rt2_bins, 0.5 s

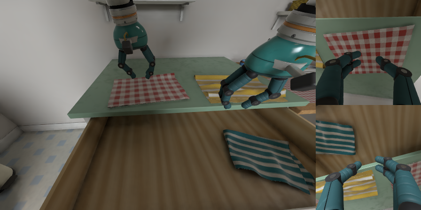R 453 -108 885, 14 10 -98, -16 98 8, 31, tips 0 -25 145, 12 24 146, -12 24 146. L 509 189 901, 21 -4 -98, -30 95 -10, 34, tips 0 26 146, 12 -25 147, -12 -25 147. Base. Head 17 40. Camera 189 25 1054, 73 23 -64, 30 -96 0

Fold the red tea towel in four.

0 159 205 128 126 126 165 192 128 128 128 128 128 128 128 128 128 164 149 125 145 124 142 190 128 128 128 128 128 128 128 129 128 128 128 128 128 128
